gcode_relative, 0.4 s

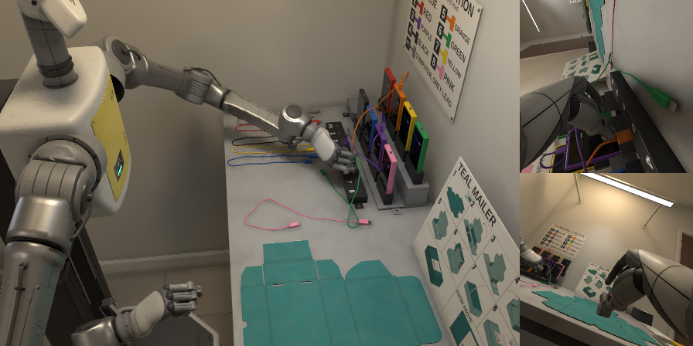R 277 -237 96, 84 31 -44, 47 -2 88, 9, tips 17 33 122, 18 68 124, 7 47 81, -11 44 71. L 735 218 62, 88 -3 -47, -1 100 -7, 2, tips 18 -39 121, 19 -64 123, 7 -49 67, -11 -47 60. Base. Camera 398 -912 1025, 3 76 -65, 100 -8 -4

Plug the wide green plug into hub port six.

T2 G91 G1 X0.9 Y0.5 Z-8.5 A-1.9 B0.7 C1.7 S0.0
T2 M100 (thumb) -2.0 9.7 7.1
T2 M100 (index) -2.4 -6.6 8.4
T2 M100 (middle) 0.0 -0.7 -0.9
T2 M100 (ring) 0.0 -1.0 -1.6
